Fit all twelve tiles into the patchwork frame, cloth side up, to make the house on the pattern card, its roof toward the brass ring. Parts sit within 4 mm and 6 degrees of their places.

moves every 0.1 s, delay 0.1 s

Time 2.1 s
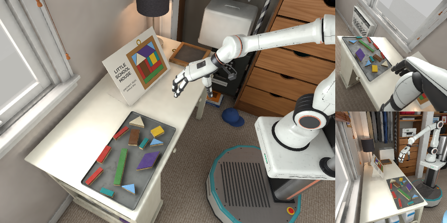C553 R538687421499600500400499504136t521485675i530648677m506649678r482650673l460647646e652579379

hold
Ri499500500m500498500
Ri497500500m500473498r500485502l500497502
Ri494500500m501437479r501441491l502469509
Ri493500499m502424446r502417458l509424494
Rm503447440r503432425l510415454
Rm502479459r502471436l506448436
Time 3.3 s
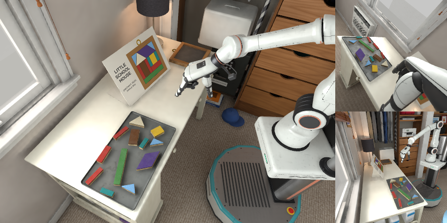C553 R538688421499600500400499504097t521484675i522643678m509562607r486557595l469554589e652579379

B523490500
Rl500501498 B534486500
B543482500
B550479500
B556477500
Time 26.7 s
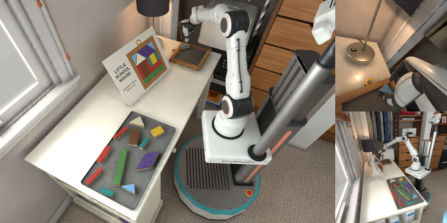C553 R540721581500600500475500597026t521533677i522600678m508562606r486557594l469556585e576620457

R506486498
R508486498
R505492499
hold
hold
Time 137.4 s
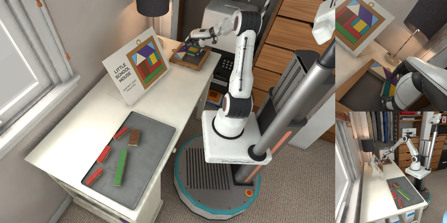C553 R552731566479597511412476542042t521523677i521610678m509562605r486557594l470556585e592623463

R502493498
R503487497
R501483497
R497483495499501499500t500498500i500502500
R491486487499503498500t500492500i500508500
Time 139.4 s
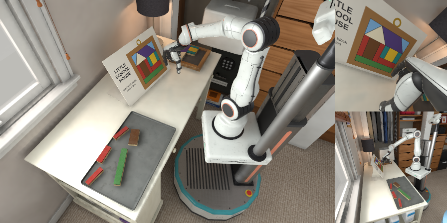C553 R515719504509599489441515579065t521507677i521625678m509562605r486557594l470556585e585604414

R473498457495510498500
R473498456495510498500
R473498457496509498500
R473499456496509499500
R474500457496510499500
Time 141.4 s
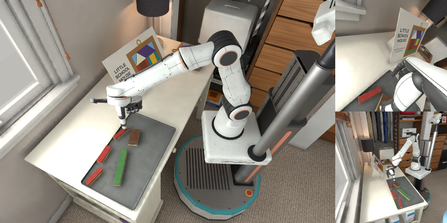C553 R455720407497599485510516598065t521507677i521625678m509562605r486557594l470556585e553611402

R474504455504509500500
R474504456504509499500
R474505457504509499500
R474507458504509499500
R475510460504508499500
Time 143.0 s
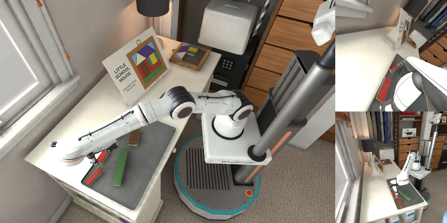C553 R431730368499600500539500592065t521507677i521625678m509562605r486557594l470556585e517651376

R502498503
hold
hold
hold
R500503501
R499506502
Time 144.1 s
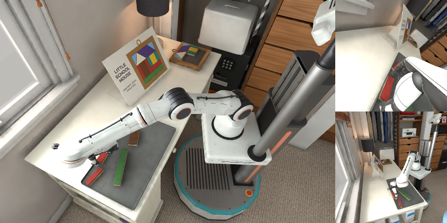C553 R430736369499600501539500592065t521507677i521625678m509562605r486557594l470556585e516653376

hold
hold
Rt500504500i500499500
Rt500507500i500497500
hold
Rt500505500i500497500
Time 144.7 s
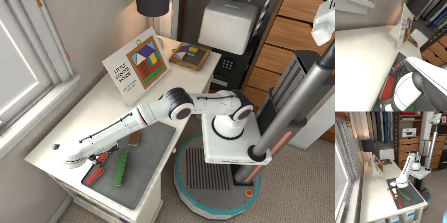C553 R430737369499600500539500592059t521512677i521623678m509562605r486557594l470556585e516653376

Rt500504500i500496500
Rt500501500i500499500
Rt500504500i500496500m500500498r500500498l500500498
Rt500508500i500492500m500499495r500500496l501500496
Rt501510500i501491500r500500496
Rt501511500i501490500m500500495r500500496l501501496
Rm500500495r500500496l501501496
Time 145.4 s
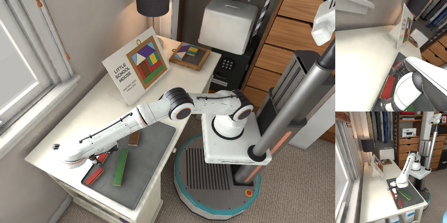C553 R430737369499600500539500592055t521515677i522621678m509561601r486557590l470556581e516653376

Rr500501496
Rm500500496r500501496l500501497
R501497501m500500496r500501496l500501497
R501490500m500500496r500501496l500501497
R501481501t500510499m500501496r500501497l500501497
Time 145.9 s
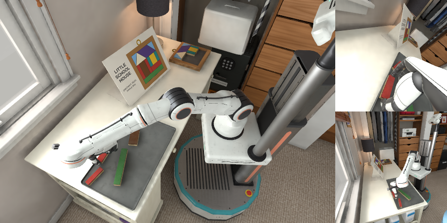C553 R430736369499600500539500592055t521516677i522621678m509562593r486558583l469558575e516653376

R503475503
R506474508m500502498r499502498l500501498
R514477519
R522482531
R527488539r500502499
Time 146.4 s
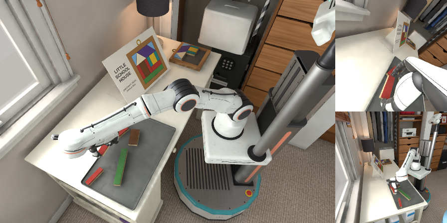C553 R434724375498600500539500592056t521516677i522621678m509564590r486560580l469559572e520644379

R529493543
R531497544
R531498544501501499500
R530498544
R530498543501501499500
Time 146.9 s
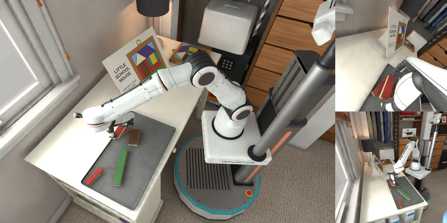C553 R450722398498600500539501592056t521516677i522621678m509564590r486561579l469559572e535624391

R530499543
R531499545501501499500
R530499544
R530499544
R530499543501501499500
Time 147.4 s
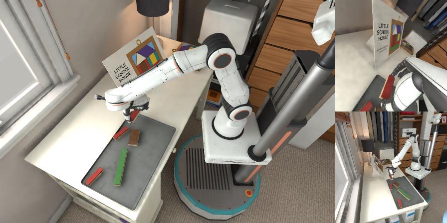C553 R467722421498600500539501592056t521516677i522621678m509564590r486561579l469559572e549613401

R530498543
R530499544501501500500
R530499543
R530499543
R530499543
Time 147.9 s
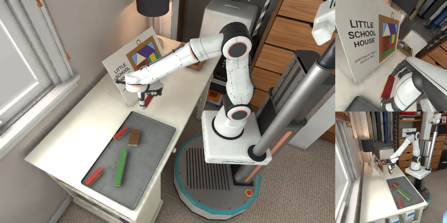C553 R483722445498600499540502591056t521516677i522621678m509564590r486561579l469559572e563607408

R530499545502501499500
R529499544
R529499543
R530499544501501500500
R530499543
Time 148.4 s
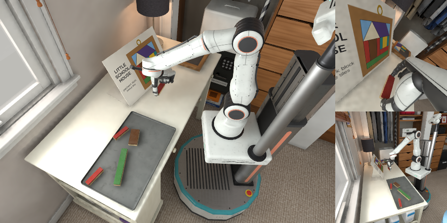C553 R499722469498600499541501591056t521516677i522621678m509564590r486561579l469559572e574605412

R530499543
R529499543
R530500544502501499500
R529499544
R529499544
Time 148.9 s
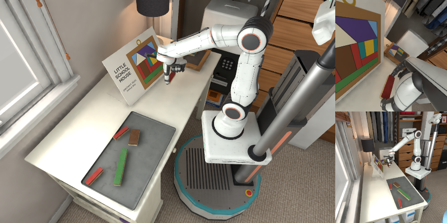C553 R516723492498600499542502591056t521516677i522621678m509564590r486561579l469559572e581604413

R529499544
R529499544502501500500
R530499545
R530499544
R529499543502501499500t502510500m500500499
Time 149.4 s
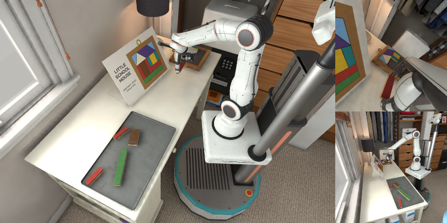C553 R532723516498600499542502591056t521516677i522621678m509564590r486561579l469559572e581604417

R529499544
R530499545
R530499545
R529499544502501500500
R529500543
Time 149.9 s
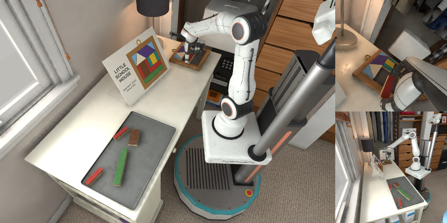C553 R548722539498600499543502590056t522516677i522621678m509564589r486561579l469559572e579606427

R530500545
R529501543t499510500
R526502539502501499500
R522504533
R516506524
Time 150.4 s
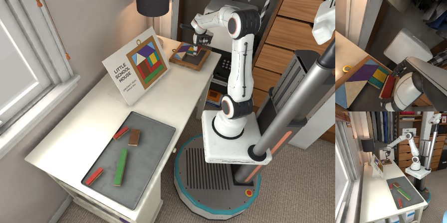C553 R563723562499600499544501590056t521516677i522621678m509564589r486561579l469559572e579611441

R510508515
R505505507
hold
R499499500
hold
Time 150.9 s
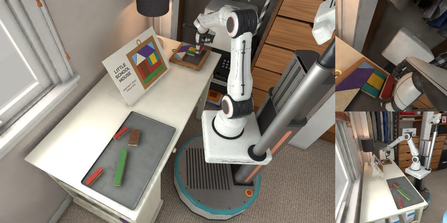C553 R567726567499600500544500590056t521516677i522621678m509564589r486561579l469559572e579613447

hold
hold
hold
R499499498
hold
hold
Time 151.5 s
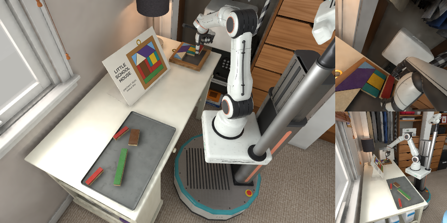C553 R567726567499600501544500590056t521516677i522621678m509564589r486561579l469559572e579613447

hold
R500502498
R500504497500501500500
R500508497
R500511498
R500511499
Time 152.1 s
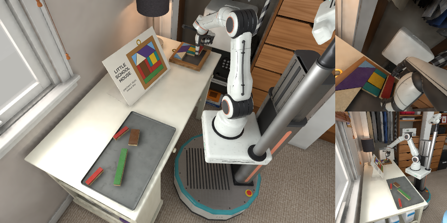C553 R567728567499600501545500589056t521516677i522621678m509564589r486561579l469559572e579614448

R500506499
R498503501
R497501504
hold
hold
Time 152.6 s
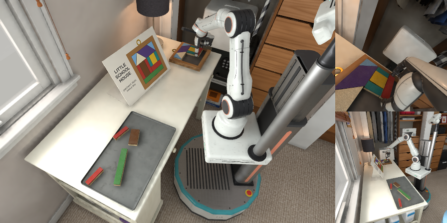C553 R566732568499600501545500589056t521515677i522621678m509564589r486561579l469559572e578615450

Rt502510499
hold
Rt501508499i500492500
Rt500503500i500497500
Rt500499500i500501500
Ri500502500
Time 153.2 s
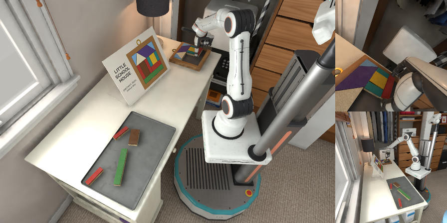C553 R566732568499600501545500590056t521515677i521621678m509564589r486561579l469559572e578615450

Rt500498500i500502500
Rt500498500i500502500
Rt500493500i500506500m500499503r500499502l500499502
Rt500492500m500499508
Rt500493500i500503500m500497510r500497508l501497507
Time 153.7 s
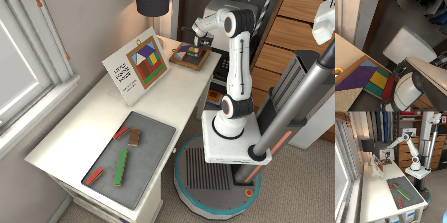C553 R566732568499600501545500589062t521511677i521626678m509563589r486561580l469559572e578615450

Rm500499510r500498505l501499504
Rm500500508r500496506l501498507
Rr500497505l501499506
Rm500500503
Rr500500503
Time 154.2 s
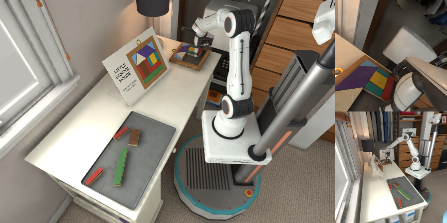C553 R566732568499600501545500589070t521504677i521629678m509562604r486556589l469556582e578615450

Rm500500501r500501502l500500501
R500498499
R500490499r500501502
R499482499
R495480493
R489483484t500502500i500498500
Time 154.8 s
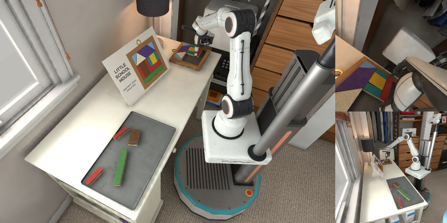C553 R566728568499600501545500589070t521504677i521629678m509562605r486556593l469556584e578614449

R482488474500501500500i500499500
R476493466500502500500t500506500i500495500m500500498r500501498l501500498
R473497459499502500500t501500500i500501500m500501500r500501500l501500500
R472499458499502500500t500503500i500496500m500500499r500501500
R471500457t500499500i500499500m500500501r500500501
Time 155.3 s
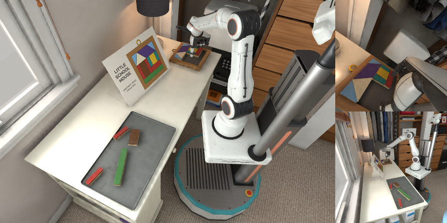C553 R556723553499600502547499588065t521508677i521626678m509562604r486557593l470556583e578609437

R470500455499502500500i500499500l500500501
R470500455m500500501
R470500456498502500500
R470500456498502500500
R470501456498502500500
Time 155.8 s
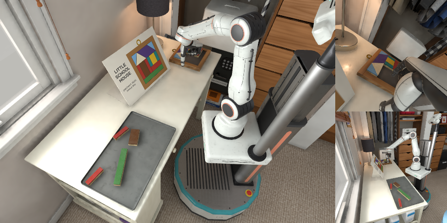C553 R540723530499600502550498586065t521507677i521625678m509562605r486557594l470556585e577606425

R471501457
R471500457498501500500
R471500457498502500500
R470501457
R470501456498502501500
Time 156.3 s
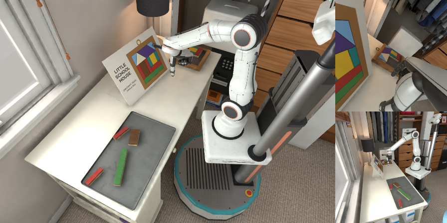C553 R524723507500600502553498584065t521507677i521625678m509562605r486557594l470556585e577605418

R471500456
R470500456498502500500
R470501457
R470501457498502500500
R471500458
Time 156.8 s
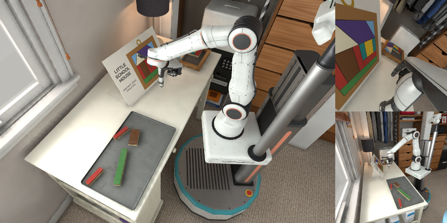C553 R507723483500600502556498583065t521507677i521625678m509562605r486557594l470556585e572605415

R470501457498501501500
R470501457498502501500
R470501457498502500500
R470500457498502500500
R471501457
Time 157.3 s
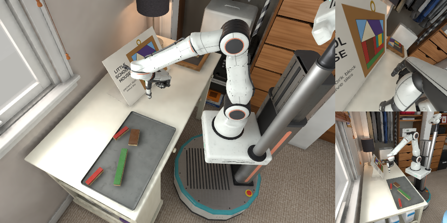C553 R491723460500600502560499580065t521507677i521625678m509562605r486557594l470556585e562608413

R471501457498502501500
R471501457499502501500
R471500458
R471500458498501501500
R470501457498502501500
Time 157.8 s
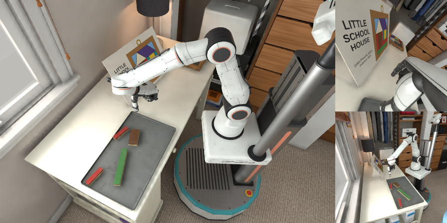C553 R475723437499600502562499578065t521507677i521625678m509562605r486557594l470556585e550613407

R471501457499502500500
R470501456499502500500
R470502457
R472504460498501501500
R475508463498502501500
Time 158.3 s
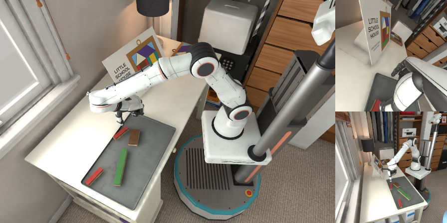C553 R458723413500600502565499576065t521507677i521625678m509562605r486557594l470556585e535623399

R479512469
R486514480
R492513490499500502500
R497508497
R500502499499500501500
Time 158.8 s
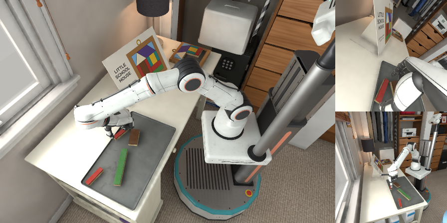C553 R448729399500600501567499574065t521507677i521625678m509562605r486557594l470556585e525633392

hold
hold
hold
hold
R501500502
hold
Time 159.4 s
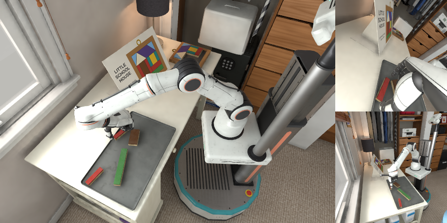C553 R448730399499600500567500574065t521507677i521625678m509562605r486557594l470556585e525633392

R502499502
hold
R501499501
hold
R500501500
R500505500
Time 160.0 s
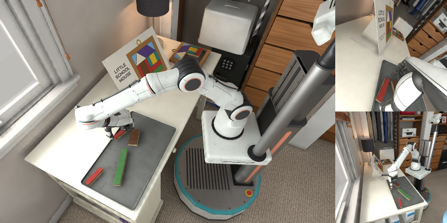C553 R448730399499600500567500574065t521507677i521625678m509562605r486557594l470556585e525632392

R500509501
R500513501
R501513501
R502510500
R501504500
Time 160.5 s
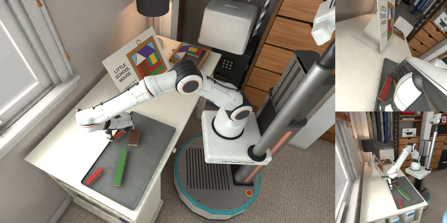C553 R448736399499600501567500574065t521507677i521625678m509562605r486557594l470556585e523635392

R501501501
hold
hold
Rt500505500i500496500
hold
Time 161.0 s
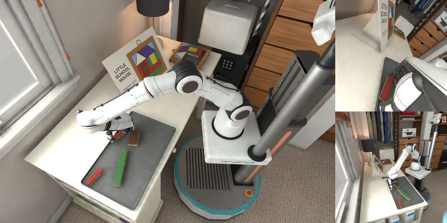C553 R448737399499600500567500574065t521507677i521625678m509562605r486557594l470556585e523635392

Ri500496500
Rt500504500i500496500
Rt500504500i500496500
Rt500500499i500499500
Rt500504500i500496500m500500499r499500499l500500499
Rt500508500i500492500m500499495r500500496l501500496
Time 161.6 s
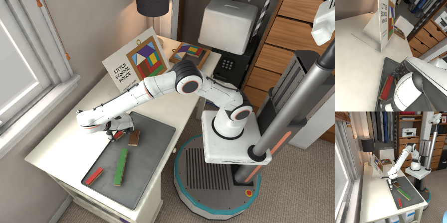C553 R448737399499600500567500574058t521512676i521620678m509562605r486557594l470556585e523635392

Rt501510500i501491500
Rm500500495r500500496l501501496
Rt501511500i501489500m500500495r500500496l501501496
Rt500511500r500500496
Rm500500496r500501496l500501497
